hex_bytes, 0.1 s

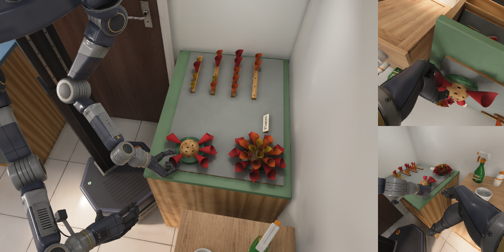R -275 892 289, -4 72 70, 98 -10 16, 96, tips 15 -12 123, 21 106 124, 4 106 125, -13 107 122, -28 104 102. L -101 1015 529, 79 28 55, -17 -76 63, 26, tips 15 -18 124, 15 -75 125, 6 -43 74, -10 -41 65, -21 -39 58. Base. Camera 1066, -4 83 56, 100 5 0

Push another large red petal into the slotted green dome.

800800800800800800000800800800800800800800800800800800800800800800800800800800800800B9E80080080080080080080080080080080D801800800800800800800
